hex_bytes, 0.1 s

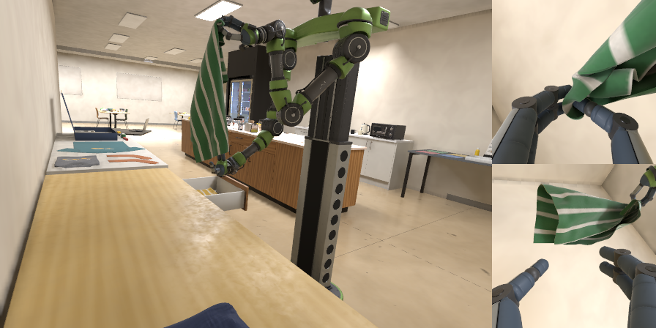R -130 232 1222, -27 -63 -73, 15 -78 61, 69, tips 0 -44 145, 12 42 146, -12 42 146. L -120 -289 1100, -96 -17 -23, 2 78 -63, 0, tips 0 6 141, 12 -9 145, -12 -9 144. Base. Camera 1309, 2 21 98, 100 -7 0

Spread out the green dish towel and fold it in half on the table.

7FB8017FD7FA7FC7FA7468008008008008008008008008008047FC803800800800FFF800800800800800800800800800800800800
